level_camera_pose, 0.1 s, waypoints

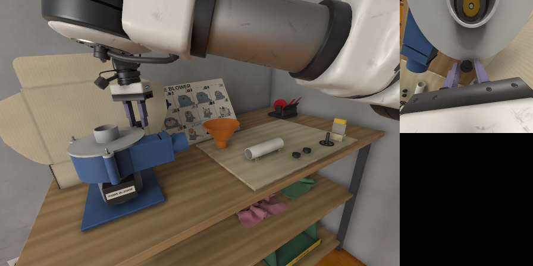R -206 161 544, 1 100 0, -95 1 31, 34. Base. Camera 362, -3 36 93, 100 9 0
R448540386501600500405501531034 B500500500

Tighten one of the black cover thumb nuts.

R448540386501600500405501531000
